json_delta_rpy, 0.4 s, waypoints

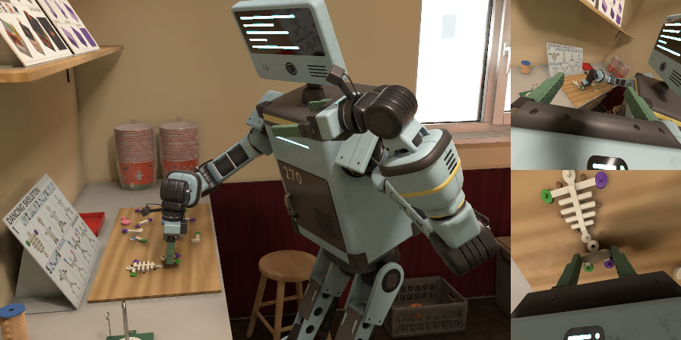R 441 -213 861, 11 -4 -99, -34 -94 0, 54. L 334 336 1354, 30 -94 -16, -90 -33 27, 110. Base. Camera 867 1187 1528, -44 -86 -27, -89 46 -2

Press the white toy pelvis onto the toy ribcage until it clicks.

{"right": {"position": {"x": 14.4, "y": 6.0, "z": -6.0}, "grip": 0.40}, "left": {"position": {"x": 1.1, "y": 0.2, "z": -1.0}, "rotation": {"roll": 0.0, "pitch": 0.1, "yaw": 0.1}}, "base": {"forward": 0.1, "left": 0.1, "turn_left": 0.0}}
